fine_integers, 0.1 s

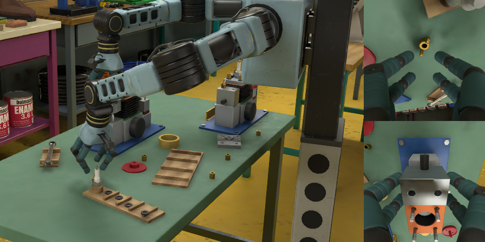R 525 54 160, 1 1 -100, 98 -18 1, 58, tips 18 -36 131, 19 38 131, -19 37 131, -19 -37 131. L 462 299 48, 22 -20 -96, 67 75 0, 28, tips 19 22 131, 19 -22 131, -19 -22 131, -19 22 131. Base. Camera -150 1585 648, 26 -91 -32, -96 -29 3
52454,5355,16010,24142,20082,159,5774,1832,-3642,13058,1857,3752,13098,-1857,3746,13104,-1857,-3655,13119,46245,29927,4756,10184,26750,-1575,2788,1853,2187,13101,1857,-2221,13128,-1857,-2163,13124,-1857,2160,13101,0,0,0

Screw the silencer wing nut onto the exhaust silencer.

52444,5364,14749,24141,20079,180,4284,1833,-1708,12704,1857,658,12303,-1857,697,12344,-1857,-613,12355,46229,29924,4764,10183,26746,-1578,2793,1853,2153,13120,1857,-2159,13158,-1857,-2201,13133,-1857,2196,13109,-4,-7,2
